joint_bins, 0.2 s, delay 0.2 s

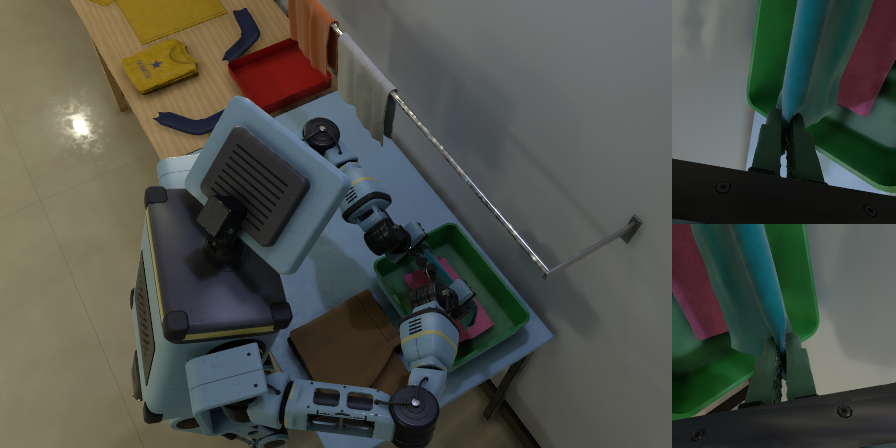R joints 109 29 -104 97 50 -56 -21, 618 -90 209, 63 17 -76, 73 20 65, 6. L joints 102 24 -96 103 42 -88 8, 566 99 205, 62 17 -76, -74 -18 -65, 7. Torso joints 467. Base. Camera 107 -732 1730, 14 53 -84, 96 -27 -1

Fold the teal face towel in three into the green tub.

125 116 125 102 128 142 123 11 125 125 126 108 121 142 121 11 128 128 128 128
